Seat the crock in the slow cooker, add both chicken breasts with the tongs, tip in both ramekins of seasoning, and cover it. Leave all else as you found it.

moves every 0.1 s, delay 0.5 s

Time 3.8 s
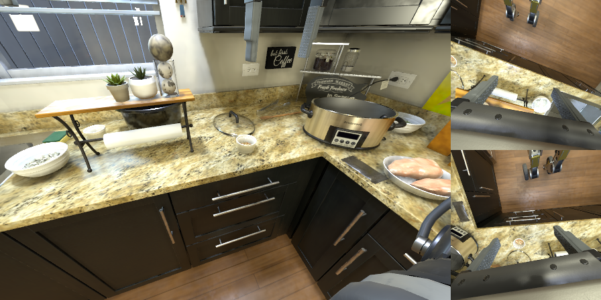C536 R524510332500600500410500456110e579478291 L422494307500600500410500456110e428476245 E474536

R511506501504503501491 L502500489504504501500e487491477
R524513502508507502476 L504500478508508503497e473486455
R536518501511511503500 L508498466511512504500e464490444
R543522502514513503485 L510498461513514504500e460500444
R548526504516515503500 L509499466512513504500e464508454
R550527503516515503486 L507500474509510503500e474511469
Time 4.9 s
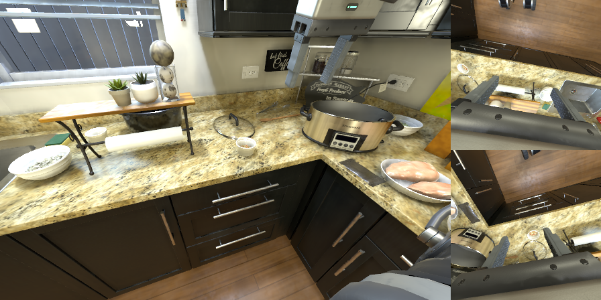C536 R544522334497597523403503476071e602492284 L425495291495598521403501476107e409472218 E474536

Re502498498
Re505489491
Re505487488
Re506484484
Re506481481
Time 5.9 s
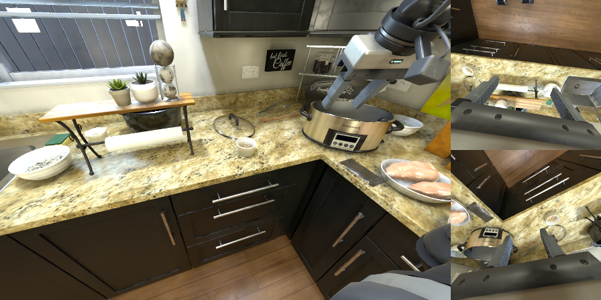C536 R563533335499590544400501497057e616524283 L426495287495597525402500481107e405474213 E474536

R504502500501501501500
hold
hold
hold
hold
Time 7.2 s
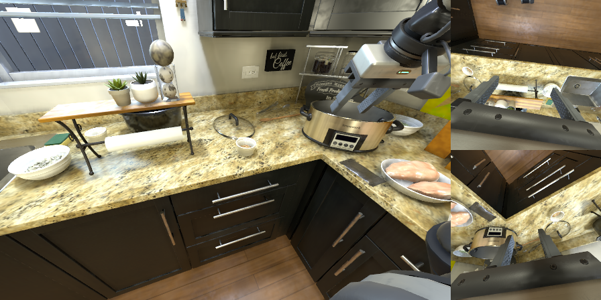C536 R568535335501588548400500502050e620515268 L426495287495597525402500481107e405474213 E474536

E402491
E436495
hold
hold
hold
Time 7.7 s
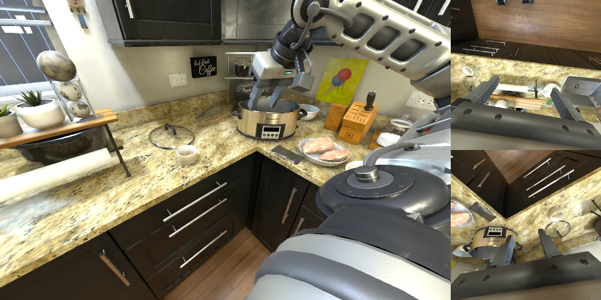C534 R515536354480588544409500459050e590516315 L407496249484597521420500440107e420475173 E448534

hold
hold
hold
E501500
E513501
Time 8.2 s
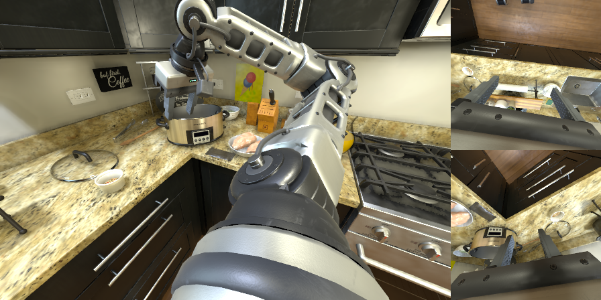C532 R470537351466588534429500430050e554517340 L405496215478597514445500416107e443476149 E428532

E538503
E572506
E605509
E629511
E639512
E636511
E618510
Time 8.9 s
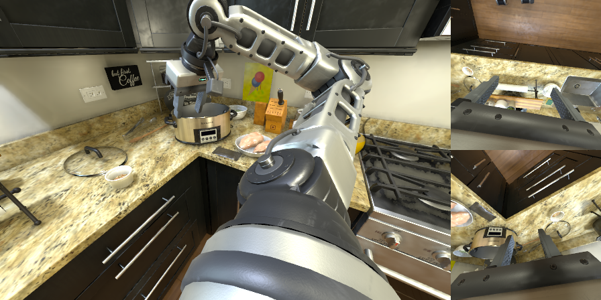C533 R480537353469588537423500436050e563517335 L405496223480597516439500421107e437476154 E433532

E589508
E553505
hold
hold
hold
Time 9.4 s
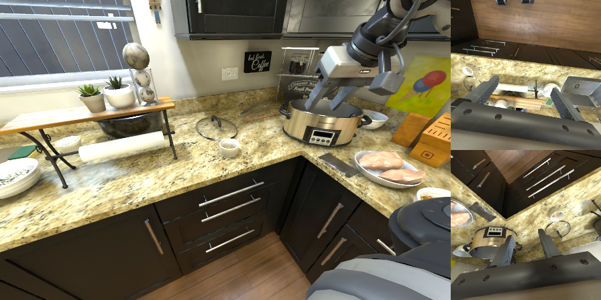C536 R564535337499588548400500498050e618516272 L424495284494597525403500477107e405474210 E472536

hold
hold
hold
hold
B501500496
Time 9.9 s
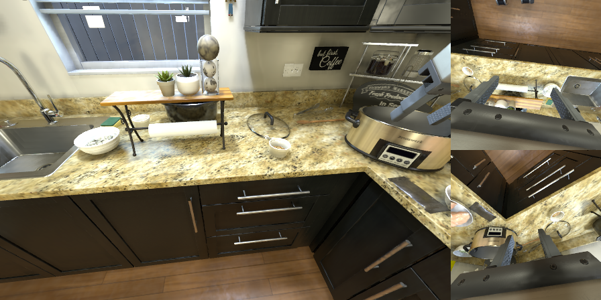C537 R589535319511588547403500523050e626515242 L441494301500597526400500502107e404474234 E486537

B502500490
B503500482
B503500476
R501500500 B504500469
L501500500 B506500463
B507500456
R500500500 B508499450
B509499445
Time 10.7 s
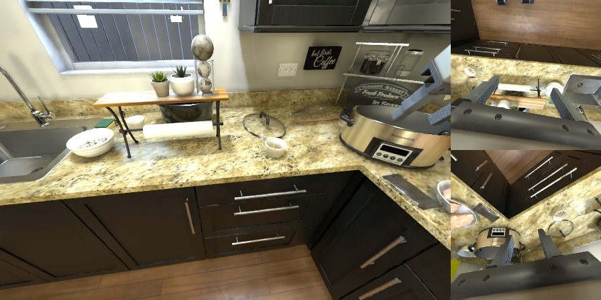C537 R589535319511588547403500523050e625515242 L441494301500597526400500502107e404474233 E486537

R501500499 L501500500500501500500 B509500440
B510500435
B511499431
B511499428
R501501500500501500500 B512499424
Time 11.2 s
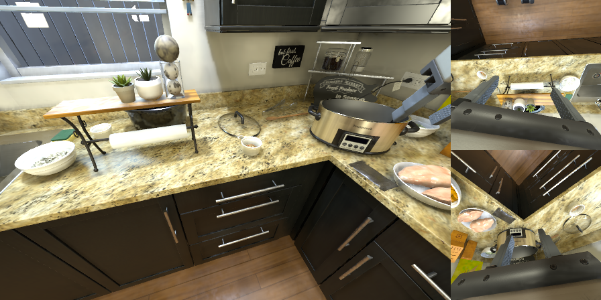C537 R590535318511588547403500523050e625515243 L441494301500597526400500502107e404474231 E486537

B512499421
B513499418
B513499417
B513499416
B513499416
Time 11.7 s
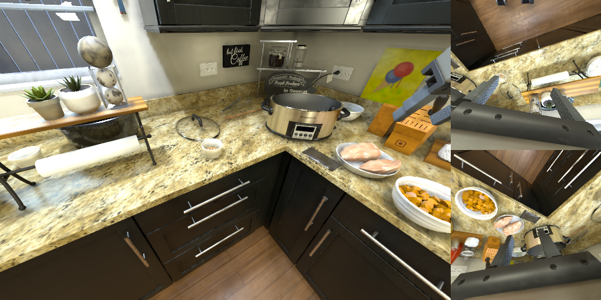C537 R590535318511588547403500523050e625515244 L441494301501597526400500503107e404474231 E486537

B513499415
B513499416
B513499417
B513499419
B512499421
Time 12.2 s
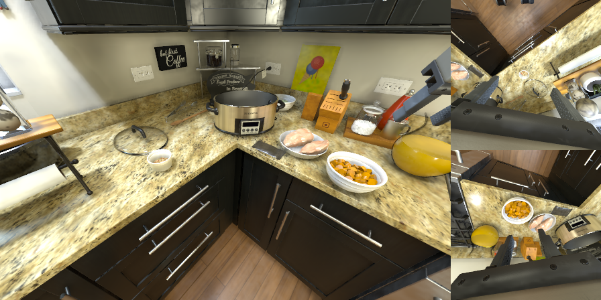C537 R590535318511587547403500524050e626515241 L441494301501597526400500503107e404474234 E486537

B511499424
B511499427
R500500500 B511500431
B510500436
B509499441
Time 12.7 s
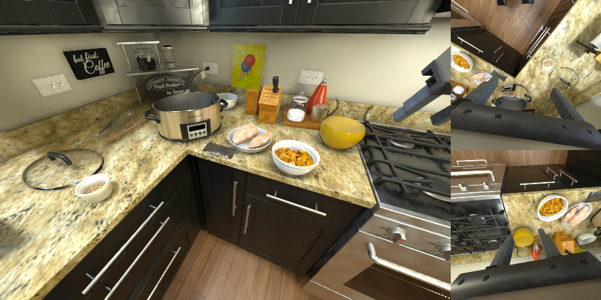C537 R590535318511587547403500524050e625515244 L441494301500597526400500503107e404474230 E486537

B509499446
B508500451
B507500457
R499500500 B505500463
B504500470
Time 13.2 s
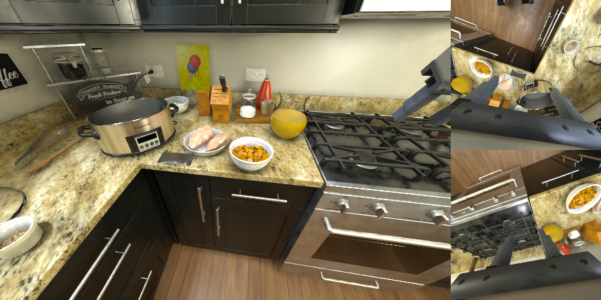C537 R590535318511587547403500524050e625515243 L441494301500597526400500503107e404474231 E486537

R500500500 B504500477
L499500500 B503500483
R498500501500499500500 L498500500 B502500490
hold
hold
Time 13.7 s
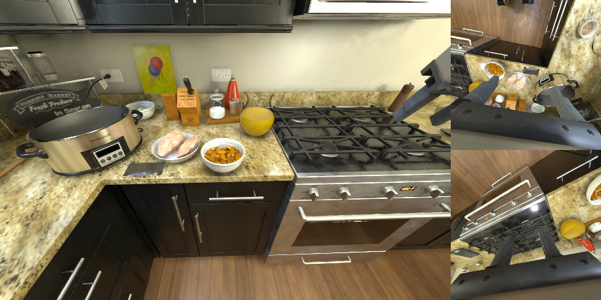C537 R590535318511588547403500524050e625515242 L441494301500597526400500503107e404474233 E486537

hold
hold
hold
B502500504
B508500514
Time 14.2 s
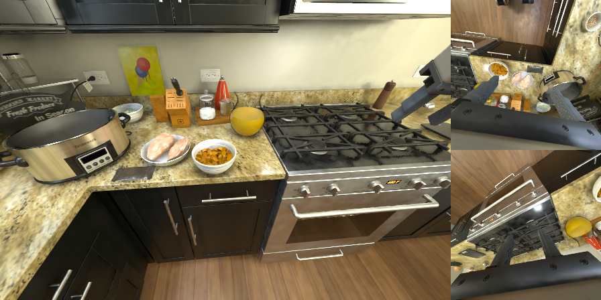C537 R589535319511587547403500523050e626515241 L441494301500597526400500503107e404474234 E486537

B515500526
L498501502 B523501538
R498501502 B529501549
R498500502 B534502559
B538502566
L499500500 B542503571
B544503575
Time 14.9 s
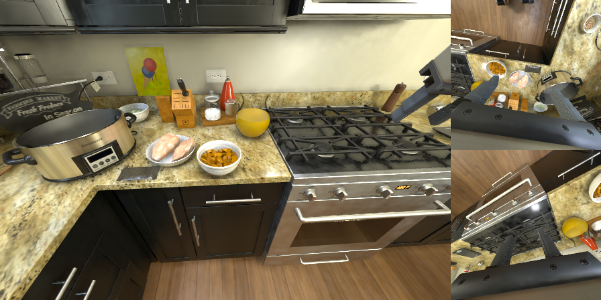C537 R589535319511587547403499523050e625515242 L441494301500597526400500503107e404474234 E486537

B544503577
R499500500 B544503576
L500500499 B542503573
B539503569
B535502562
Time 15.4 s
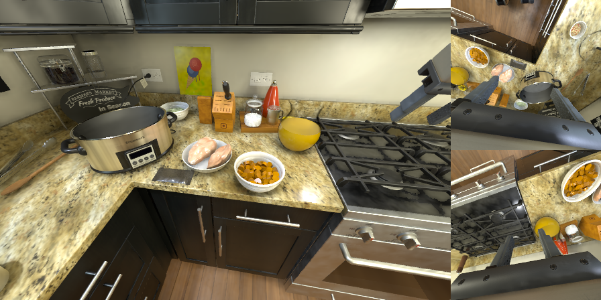C537 R589535319511588547403500523050e625515242 L440494301500597526400500503107e404474234 E486537

B531502553
B525501542
R501500499 B518501531
R501499498 L501499499 B511500519
B504500508
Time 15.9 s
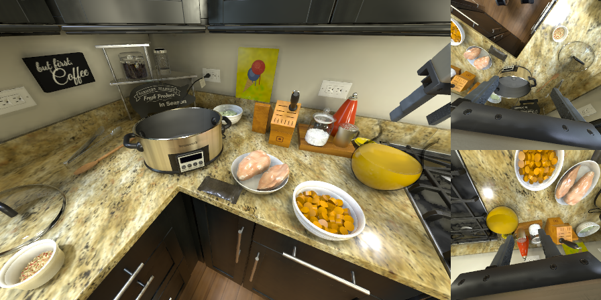C537 R589535319511588547403500523050e626515242 L440494301501597526400500503107e404474233 E486537

R502499498 L502500499 B500500506
B499500512
L500500500 B500500521
R498501501 B501500530
L499500501 B501500538
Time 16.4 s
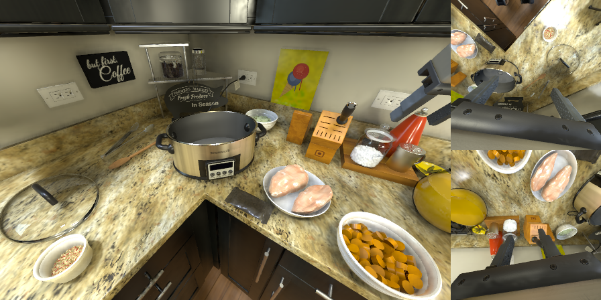C537 R589535319511588547403500523050e626515242 L440494301501597526400500503107e404474234 E486537

R499500501 B501500546
L499500499 B501500553
B501500559
B501500564
B501500570
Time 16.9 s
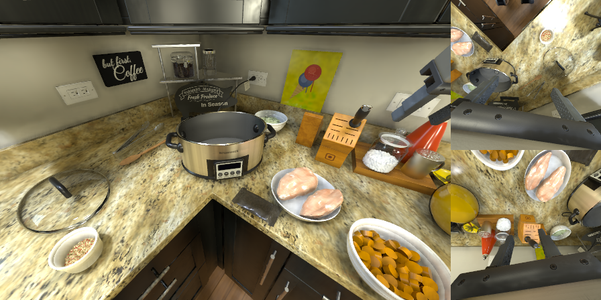C537 R589535319511587547403500523050e625515241 L441494301500597526400500503107e404474234 E486537

B501500574
R499500500 B501500578
B501500580
L499500499 B501500582
B501500583
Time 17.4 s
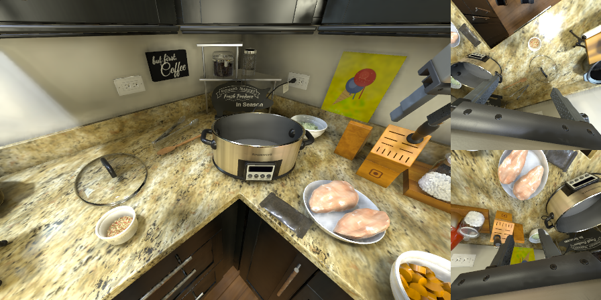C537 R589535319511588547403500523050e626515242 L440494301501597526400500503107e404474234 E486537

B501500583
B501500581
B501500579
B501500577
B501500574
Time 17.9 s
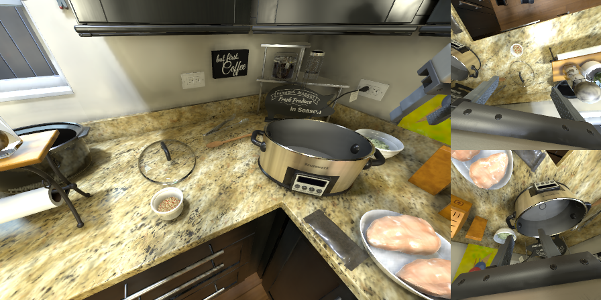C537 R589535319511588547403500523050e626515242 L440494301501597526400500503107e404474234 E486537

B500500569
L501500500 B500500563
B501500557
B501500551
L500500501 B501500544
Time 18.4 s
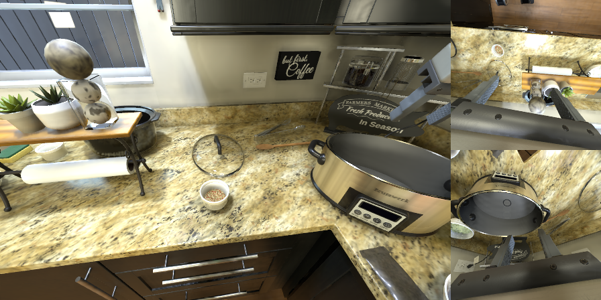C537 R589535319511588547403500523050e625515246 L440494301501597526400500503107e403474231 E486537

B500500536
R501500499 L501500500 B500500528
B500500520
B501500512
R501500500 L501500501
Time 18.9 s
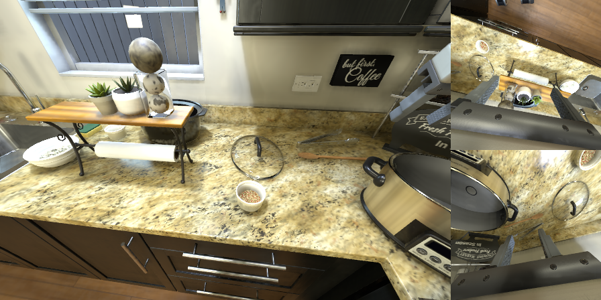C537 R589535319511588547403500523050e626515242 L440494301501597526400500503107e404474234 E486537

hold
hold
hold
L499500500
hold
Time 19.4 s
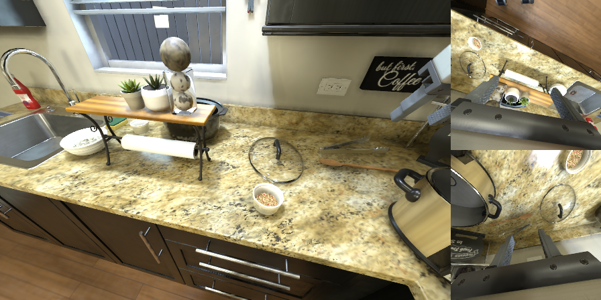C537 R589535319511588547403500523050e625515242 L440494301501597526400500503107e404474234 E486537

hold
hold
R500513505499499501500
R499526511498498502500
R494528522498498499500
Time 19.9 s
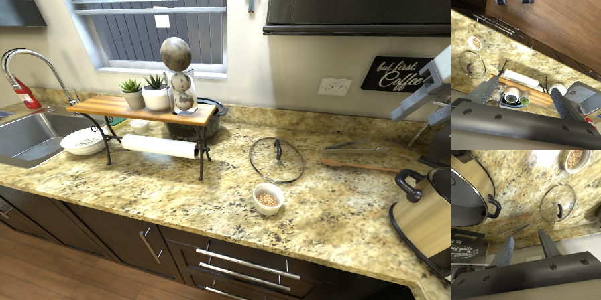C537 R589535319511587547403500523050e626515241 L441494301501597526400500503107e404474234 E486537

R489523533497499496500
R488519535497499495500
R490516530498500496500e488561567
R491511524499500496500e480551556
R489508523499500495500e481530541
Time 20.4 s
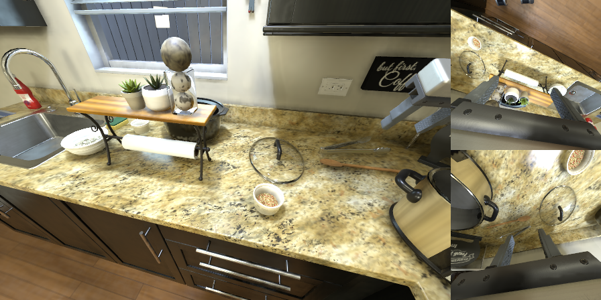C537 R589542322509588546402499521050e626516242 L440494301501597526400500503107e404474234 E486537

R488510526498500495500e480515535
R482516535497499493500e475509538
R474522543496499491500e470502542
R468526543496499490500e468494540
R464527539496499489500e466490537
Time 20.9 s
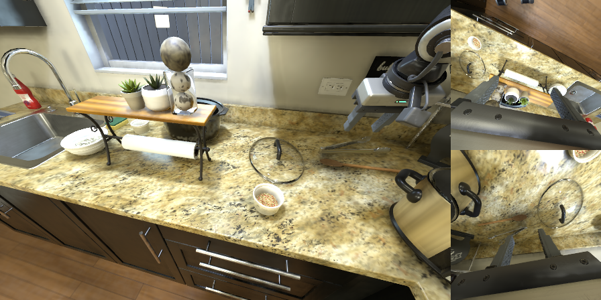C537 R583550338515589542402508520050e621538272 L440494301500597526400500503107e404474234 E486537

R461529534496499489500e462486535
R459530530496499489500e457487533
R458531526496498489500e451494531
R460530522496498490500e452496525
R468524518497499493500e457498519
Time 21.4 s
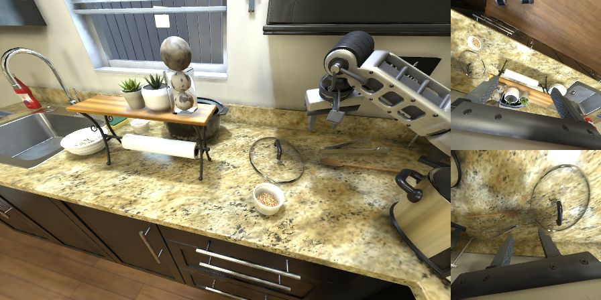C537 R571561358529589535405524518050e607541293 L440494301500597526400500503107e404474234 E486537

R478515512498500496500
R489509505499499498500
hold
R500501500
hold
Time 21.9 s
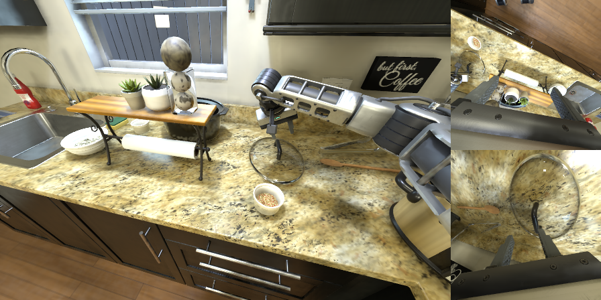C537 R549577372546584529411545513050e583537311 L441494301500597526400500503107e404474234 E486537

R501503501
R508514505499500501500
R514524510
R517529512
R517529510500499500500
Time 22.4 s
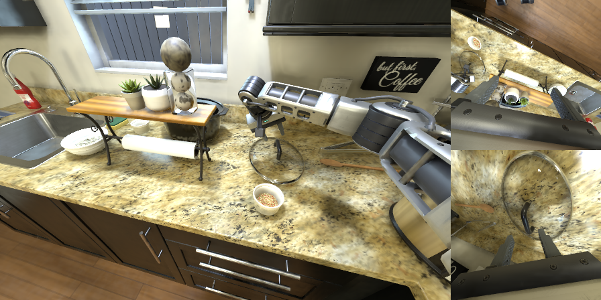C537 R545580375549583529413547512050e574537314 L441494301500597526400500503107e404474234 E486537

R513523508
R509515505
R504507502
hold
hold
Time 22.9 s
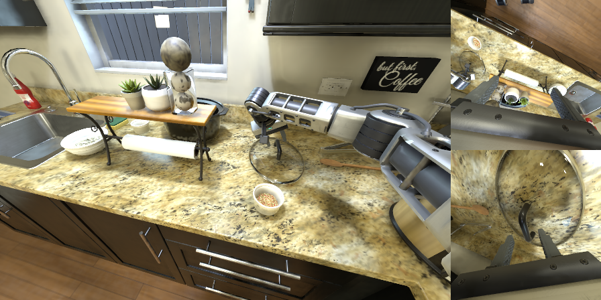C537 R551590379548583528412547511050e576540313 L440494301501597526400500503107e404474234 E486537

R500500500500500500460
R500500501500500500460
R500500500500500500460
R499499500500500500485
hold
hold
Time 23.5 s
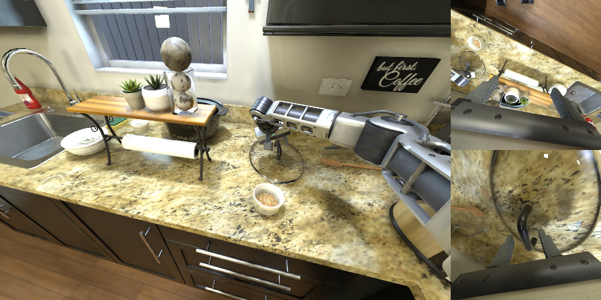C537 R554596381548583528412547511050e577543312 L440494301501597526400500503107e404474234 E486537

hold
R499497500
R499485500
R499470499
R497456495501498500500
R494451487501495500500
R488460474501489500500
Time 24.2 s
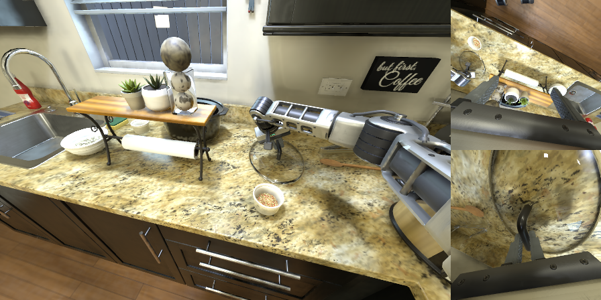C537 R554596381548583528412547511016e577543312 L441494301501597526400500503107e404474234 E486537

R482475461501483499500
R479488453501479499500
R477495450500478500500
R476499449499478500500
R476499449499478500500
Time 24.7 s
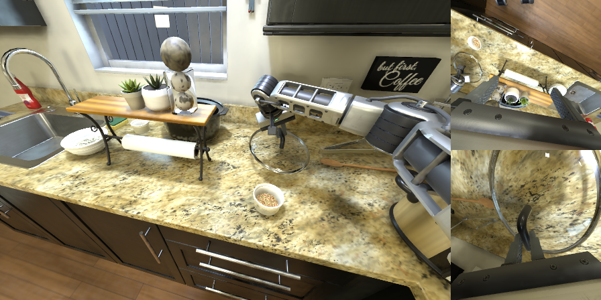C537 R552578377545583531411546506016e580536312 L441494301501597526400500503107e404474234 E486537

R476498449500478500500
R476498449500478500500
R474499449500478500500e499494501
R470500450500478500500e492493505
R462500455500478500500e479490513
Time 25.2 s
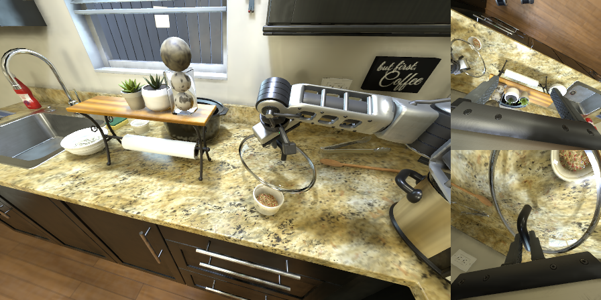C537 R540574351530583547417547471016e592534306 L441494301501597526400500503107e404474234 E486537

R455501461499479500500e464484518
R448501469500482500500e451478521
R444502475500484500500e444483520
R442502480500485500500
R442503483500486500500
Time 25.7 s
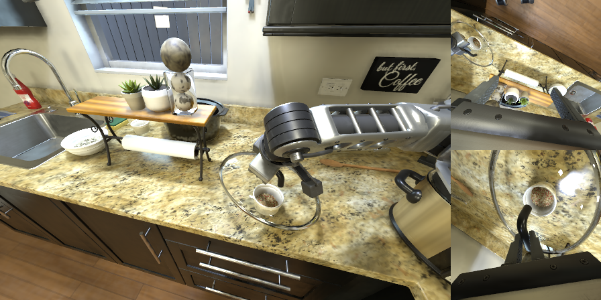C537 R526574325508583556435547440016e594533305 L440495301501597526400500503107e404474234 E486537

R442505488500488501500
R442507493500491501500
R444509501500494500500
R445511507
R447513511500499501500
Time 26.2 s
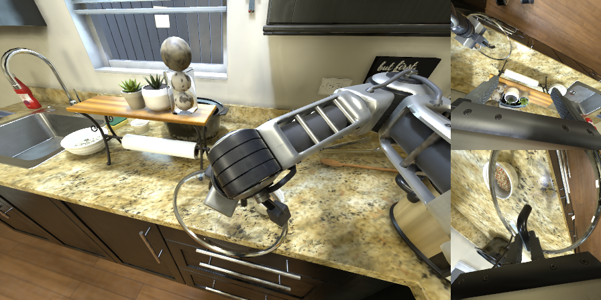C537 R498575311491583555458547422016e568525315 L441494301500597526400500503107e404474234 E486537

R448513513
R449513515
R451512517
R458509521e470511488
R466507524
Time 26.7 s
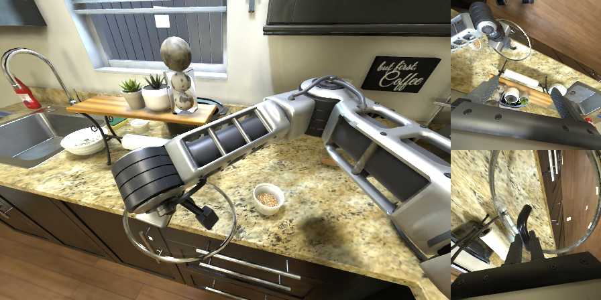C537 R470580310485583553467547418016e541527316 L441494301500597526400500503107e404474234 E486537

R471506528
R475505530
R482504531
R489502530
R496501529
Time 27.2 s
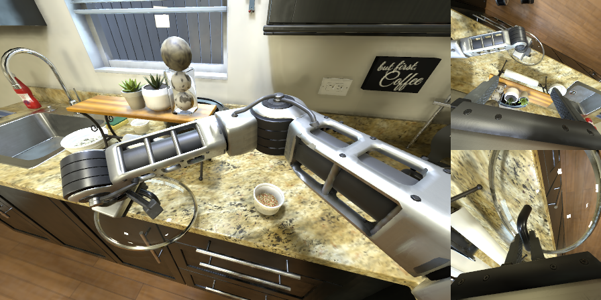C537 R443588320485583553468547418016e522533310 L440494301501597526400500503107e404474234 E486537

R501501528
R504501525
R504502520
R503505512
R501508505501500500529
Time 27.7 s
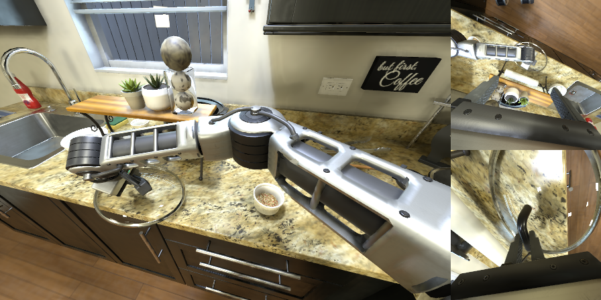C537 R432591335484583553468546418016e513536305 L441494301501597526400500503107e404474234 E486537

R501505501
R501501499500500500500
hold
hold
R500501500
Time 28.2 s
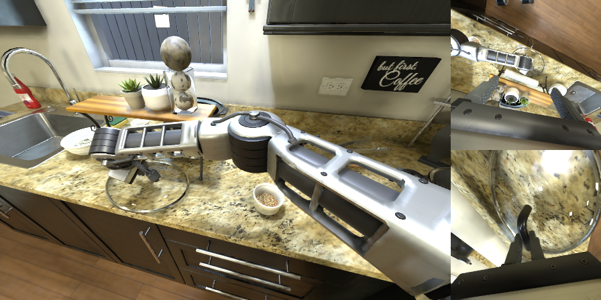C537 R433594345484583553467546418016e513538304 L441494301501597526400500503107e404474234 E486537

hold
hold
R503488492
R508476483500501500500
R522472480501506502500e523484514
R536476479501511504500e533488517
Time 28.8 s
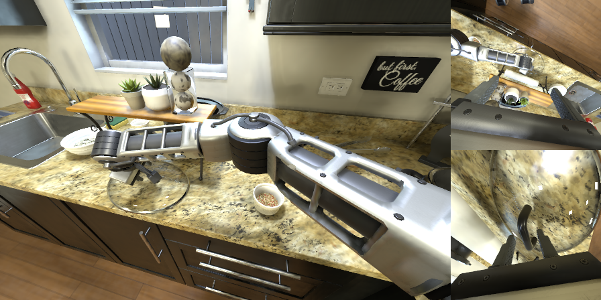C537 R433595345484583554467547418045e513538305 L440494301501597526400500503107e404474234 E486537

R549480481502515506500
R556484482503519508500
R560485482503520508500
R560485482502520508497
R561486484502520509500
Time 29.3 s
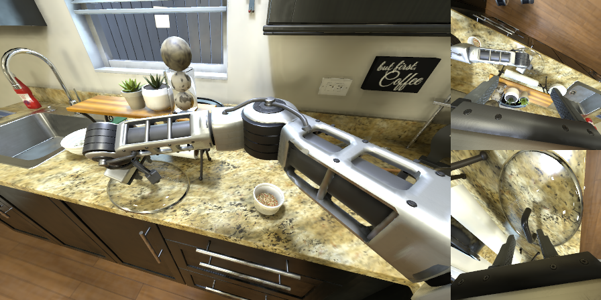C537 R440586339485582555462547420045e518534308 L440494301501597526400500503107e404474234 E486537

R561487488502520510500e544490504
R560488499501518513500e556492501
R558490512499515517500e571498495
R553494526497511520500e581508486
R546497535495508523500e584521476
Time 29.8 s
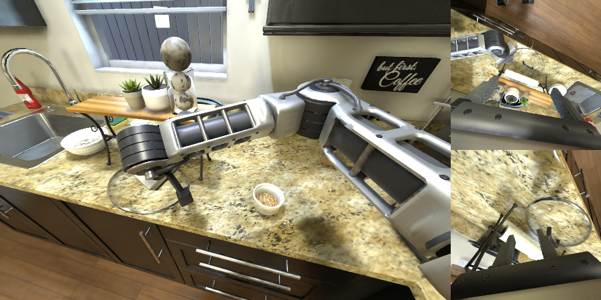C537 R470577328493577563432542440045e540529315 L440494301501597526400500503107e404474234 E486537

R539499540493507527500
R534499541492507529500
R524498538491507531500
R515498533489508533500
R510498530488508533500
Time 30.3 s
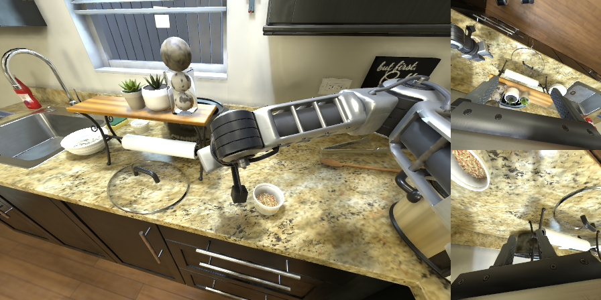C537 R500572334486576564409516462042e574527314 L441494301501597526400500503107e404474234 E486537

R509498530488508533500
R509497530488507533500
R509496531488507533500
R508496534489509533500
R506497539492511531500
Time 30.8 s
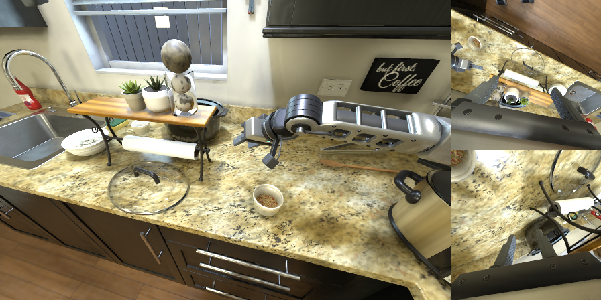C537 R514572353453569555412458477042e605538296 L440495301501597526400500503107e403474234 E486537

R499500548497515524500
R492502553501518516500e476506524
R489502541503515508500e478500522
R489500525504509503500e483505514
R492500518504507501500
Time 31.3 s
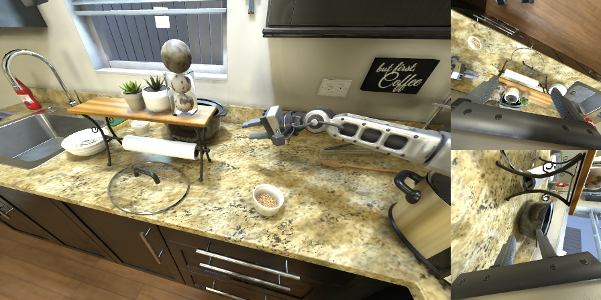C537 R519571371426542552452412502042e610544290 L441495301501597526400500503107e403474234 E486537

R494501518503507500500
R494502519503507500500
R493501520503507500500
R492502522503509500500
R492502522504510500500
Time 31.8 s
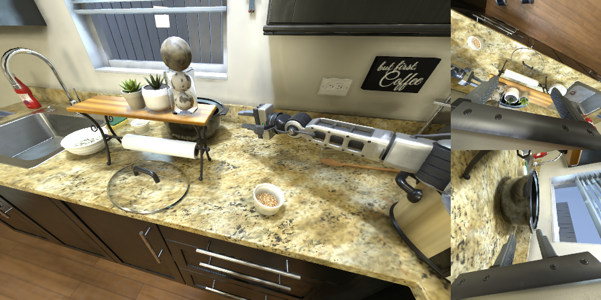C537 R515570392433525570473404508042e600548299 L441494301501597526400500503107e404474234 E486537

R495502515
R499500505501502500500
hold
hold
hold
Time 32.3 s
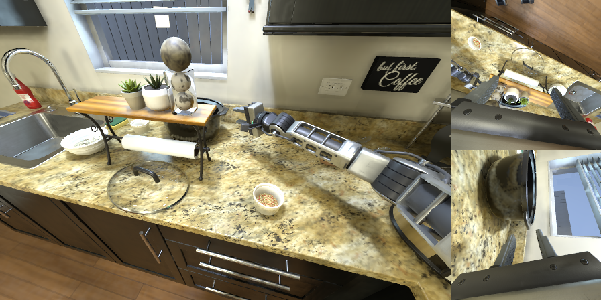C537 R511571403444520580474404507042e589561302 L441494301500597526400500503107e404474234 E486537

hold
R495501504499495500500
R490502508498491501500
R487503507497492501500
R491504506498494500500
R498502508499497500500
